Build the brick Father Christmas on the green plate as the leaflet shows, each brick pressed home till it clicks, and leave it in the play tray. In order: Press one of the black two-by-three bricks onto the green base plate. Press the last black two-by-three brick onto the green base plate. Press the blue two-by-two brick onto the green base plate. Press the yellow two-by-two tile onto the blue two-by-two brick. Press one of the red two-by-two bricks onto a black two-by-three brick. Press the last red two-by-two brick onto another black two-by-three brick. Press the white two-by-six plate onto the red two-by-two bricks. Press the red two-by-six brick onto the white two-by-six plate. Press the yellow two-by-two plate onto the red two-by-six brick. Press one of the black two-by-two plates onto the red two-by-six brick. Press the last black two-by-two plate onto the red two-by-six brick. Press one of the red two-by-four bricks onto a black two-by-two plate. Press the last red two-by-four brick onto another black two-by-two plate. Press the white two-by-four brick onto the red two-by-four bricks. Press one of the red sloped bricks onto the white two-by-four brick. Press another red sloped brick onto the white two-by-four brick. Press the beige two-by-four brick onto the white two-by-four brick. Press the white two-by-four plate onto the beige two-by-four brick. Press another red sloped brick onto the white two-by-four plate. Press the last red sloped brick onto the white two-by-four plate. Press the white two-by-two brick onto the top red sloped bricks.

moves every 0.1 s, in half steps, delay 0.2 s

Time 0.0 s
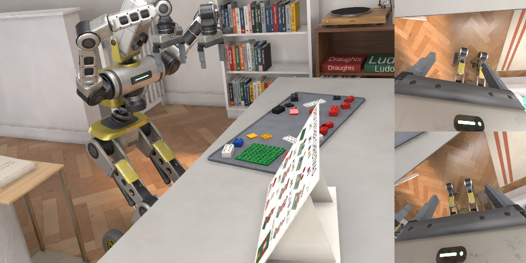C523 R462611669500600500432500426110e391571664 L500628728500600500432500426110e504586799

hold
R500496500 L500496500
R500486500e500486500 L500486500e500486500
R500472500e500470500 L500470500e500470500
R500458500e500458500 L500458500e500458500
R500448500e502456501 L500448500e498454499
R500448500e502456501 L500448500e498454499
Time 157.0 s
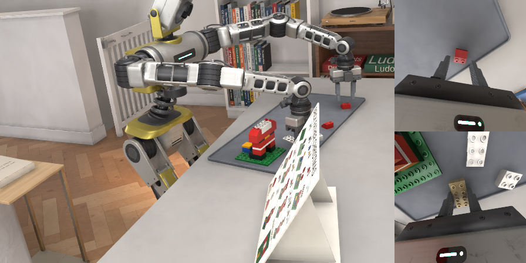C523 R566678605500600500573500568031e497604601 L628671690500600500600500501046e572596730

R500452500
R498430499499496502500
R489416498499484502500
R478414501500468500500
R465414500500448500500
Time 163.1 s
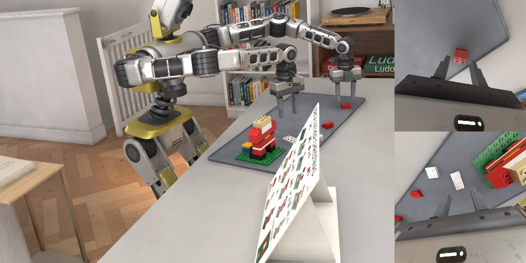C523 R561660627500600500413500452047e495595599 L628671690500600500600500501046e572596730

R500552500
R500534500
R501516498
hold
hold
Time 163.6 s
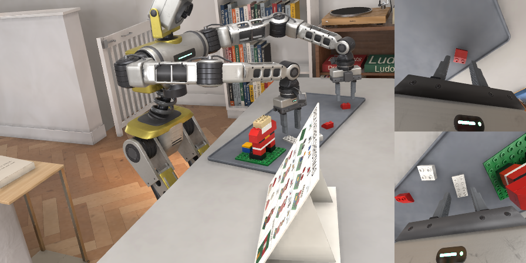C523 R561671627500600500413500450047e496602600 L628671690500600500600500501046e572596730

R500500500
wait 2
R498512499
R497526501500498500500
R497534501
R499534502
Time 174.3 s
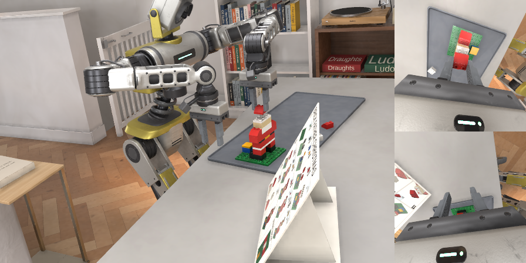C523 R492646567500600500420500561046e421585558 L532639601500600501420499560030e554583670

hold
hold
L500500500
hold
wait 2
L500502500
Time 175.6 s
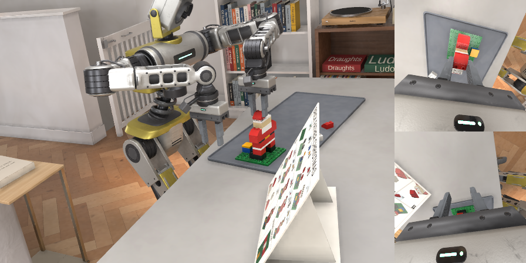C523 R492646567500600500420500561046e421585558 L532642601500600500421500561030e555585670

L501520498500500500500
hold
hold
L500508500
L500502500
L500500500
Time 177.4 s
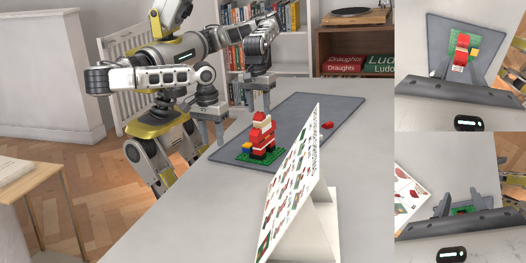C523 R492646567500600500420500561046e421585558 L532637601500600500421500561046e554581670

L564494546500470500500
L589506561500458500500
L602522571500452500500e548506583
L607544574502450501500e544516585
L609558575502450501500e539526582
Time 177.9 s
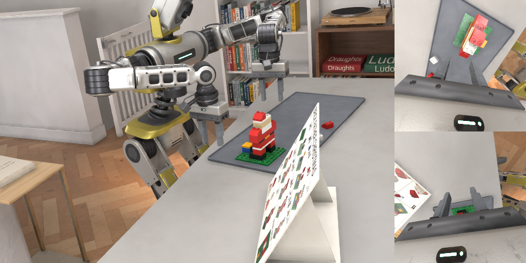C523 R492647567500600500420500561046e421585558 L553636616500600500405500531046e563580685

L609566575500450500500e533530581
L608568577500452500500
L608568577500452500500
L607568574501450498500
L604568572501452498500e509528547
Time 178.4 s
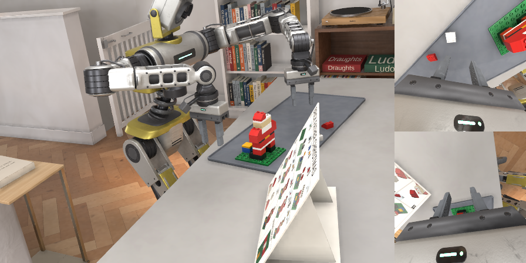C523 R492646567500600500420500561046e420585558 L582654636499600500401499485046e571589705

L587566562500460500500
L562564545500472500500
L535554523501484498500
L514536508
L503518502500498500500
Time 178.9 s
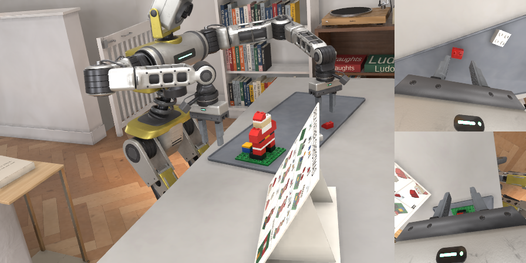C523 R492646567500600500420500561046e421585558 L599670648500600500409500459046e573597713

hold
hold
hold
hold
hold
L499510497
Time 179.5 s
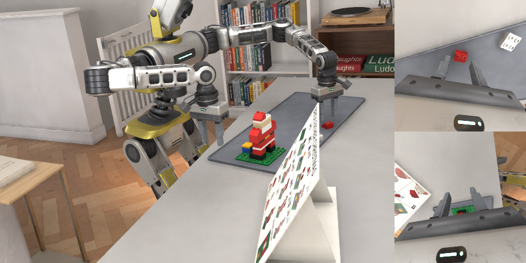C523 R492646567500600500420500561046e421585558 L599671648499600500409500459046e573598713

L499520497498498499500
L499528497
L500528500
L500522500
L500514500
hold
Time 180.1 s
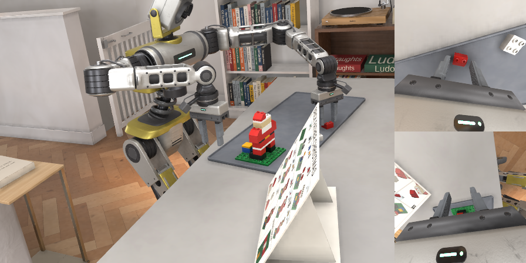C523 R492646567500600500420500561046e421585558 L599677648500600500409500458046e573601712

L500502500
L500500500500500500460
L500500500500500500460
L500500500500500500465
hold
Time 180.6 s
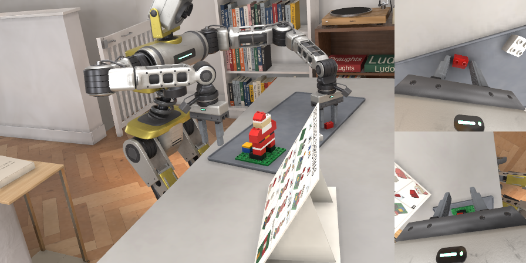C523 R492646567500600500420500561046e421585558 L599678648500600500409500458030e573602712

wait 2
L491490495500506500500
L477476484500512500500
L449448464500526500500e498468487
L420426447500540500500e497454475
R500500500 L400414437501550498500
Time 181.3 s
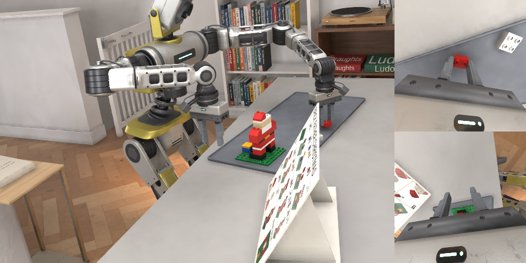C523 R492646567500600500420500561046e421585558 L593673644500600499406500467030e573599711

L392412432502552501500
L391410429502554501500
L392410427500554500500
L391414429500556500500e473458430
L391424429499554502500e466460425
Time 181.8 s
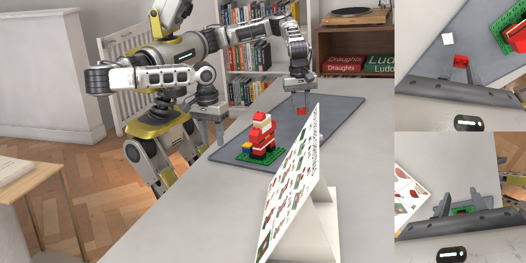C523 R492646567500600500420500561046e421585558 L566649626501600500401501514030e570587698

L393452430499552502500e461470422
L401482435500550500500
L427504451500538500500
L453514469500524500500
L479514485499510502500
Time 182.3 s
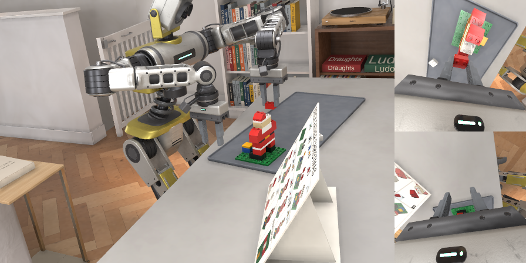C523 R492646567500600500420500561046e421585558 L539639609500600500417500556030e560582678

L493510496499504502500
hold
L500502500
hold
hold
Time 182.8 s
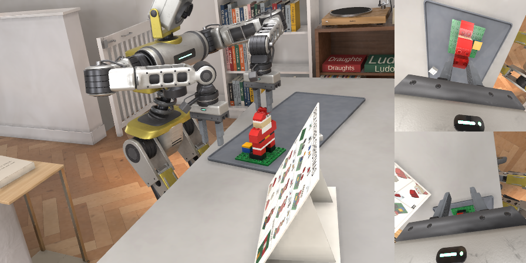C523 R492646567500600500420500561046e421585558 L537641607500600500421500561030e559583676

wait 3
L498502499
L498502496
L498504496500498500500
hold
L500504500
L500504500
L500510500
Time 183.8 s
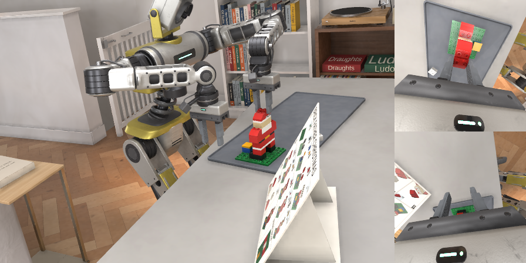C523 R492646567500600500420500561046e421585558 L536642607500600500420500560030e559584676

L502514501
L502518501
L502522501
hold
hold
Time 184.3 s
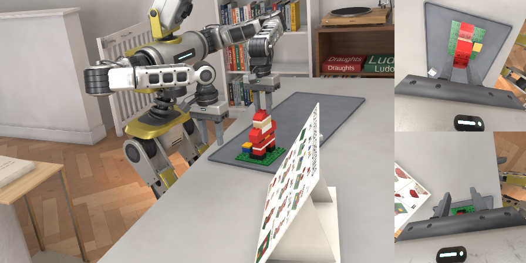C523 R492646567500600500420500561046e421585558 L536643607500600499420500560030e559584675

L502510501
L502502501
L500500500
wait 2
L502500501501500498516
hold
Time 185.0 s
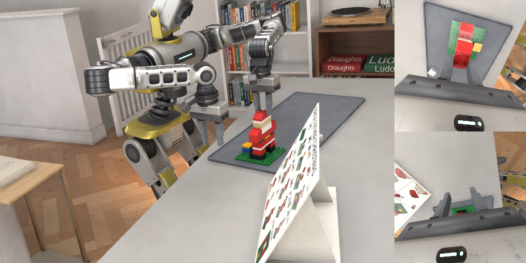C523 R492646567500600500420500561046e421585558 L536643607500600500420500560030e559584675

L500500500
hold
L500494500
L500482500
L500466500
L502452501
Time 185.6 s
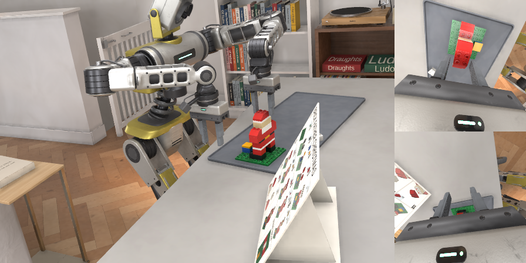C523 R492646567500600500420500561046e421585558 L536642607500600500420500560046e559584675

L516458505500506500500e500476512
L540482515500516500500
L572512525500528500500
L600540535500538500500
L618558541500544500500
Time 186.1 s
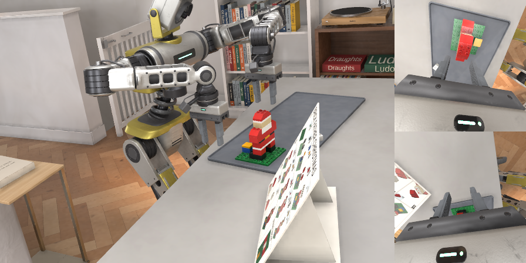C523 R492646567500600500420500561046e421585558 L542634609500600500425500566046e561581680

L625566545500546500500e533542550
L621568543500546500500e525540543
L612568540500542500500e518538532
L585568530500534500500e511534521
L552568518501522498500
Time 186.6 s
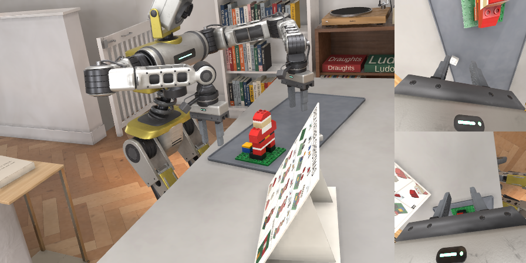C523 R492646567500600500420500561046e421585558 L573650620499600500457500590046e569592692

L524566507499510497500
L506566501
L502554501
L498536499
L498518499
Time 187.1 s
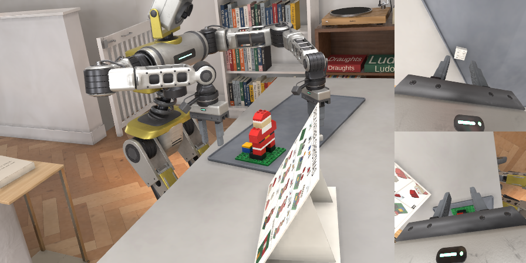C523 R492646567500600500420500561046e421585558 L583668623500600500469500595046e569601693

hold
hold
hold
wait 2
L500510500
L502520501
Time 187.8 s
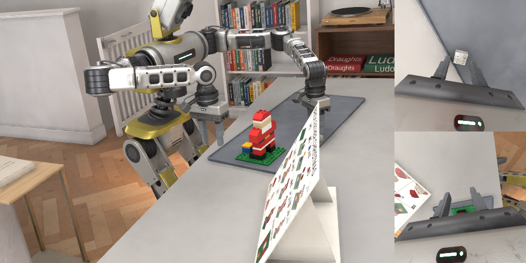C523 R492646567500600500420500561046e421585558 L583671623500600500469500595046e569602693

L502528501
L500528500
L500522500
L500514500
hold
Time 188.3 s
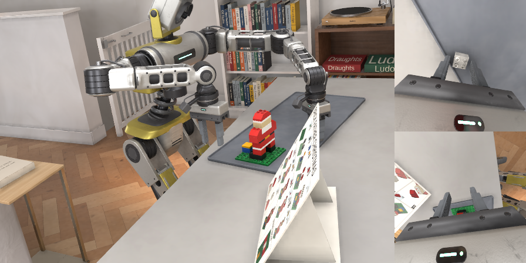C523 R492646567500600500420500561046e421585558 L583677623500600500469500595046e569606692

hold
L500500500500500500460
L500500500500500500460
L500500500500500500460
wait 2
L500500500500500500462
hold
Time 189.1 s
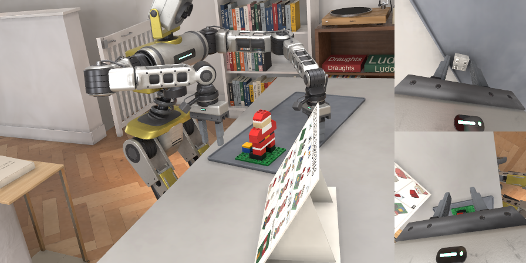C523 R492646567500600500420500561046e421585558 L583678623500600500469500595030e569606692

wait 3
L500490500
L500476500
L500452500e503472502
L500430500e505462508
L498416499e502456508
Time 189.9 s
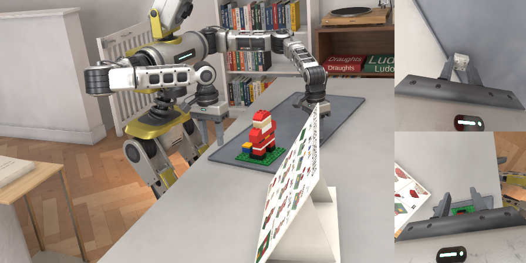C523 R492646567500600500420500561046e421585558 L583671623500600500469500595030e569603693

L490414497502498501500e499458502
L468412488502488501500e495456497
L440412475500478500500e490454485
L411412465500468500500e484454472
L393414456502462501500e475452459
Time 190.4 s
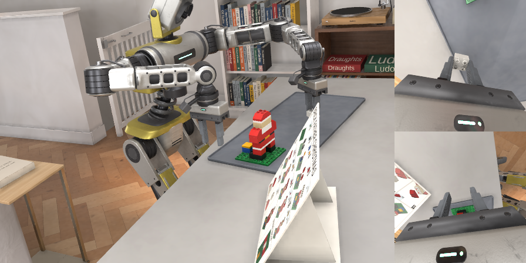C523 R492647567500600500420500561046e421585558 L576650621500600500461500592030e569591692

L382426452502458501500e468452453
L381442454500458500500e464458448
L384472456499458502500e463474445
L394498459499460502500
L422512467499470502500
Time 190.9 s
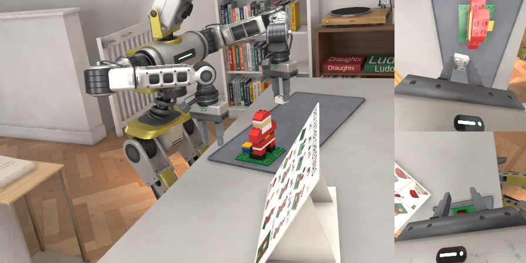C523 R492646567500600500420500561046e421585558 L546633609500600500431500572030e560580680

L451514480499482502500
L477512491
L495508497500498500500
hold
hold
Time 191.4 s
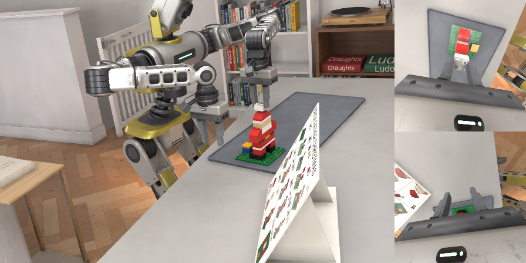C523 R492646567500600500420500560046e421585558 L534636604500600500420500560030e556581673

L500500500
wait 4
L500502500
L500504500
L500506500
L500508500
L500512500
L500514500
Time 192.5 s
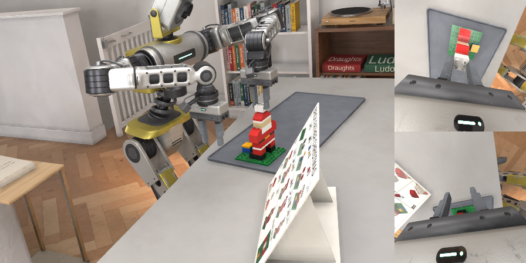C523 R492646567500600500420500561046e421585558 L534637604500600500420500561030e556582673

L500518500
L500522500
hold
L500516500
L500510500
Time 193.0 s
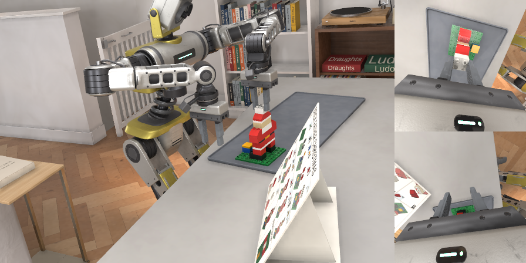C523 R492646567500600500420500561046e421585558 L534638604500600500420500560030e556582673

L500502500
hold
L500500500
hold
hold
L500500500500500500516
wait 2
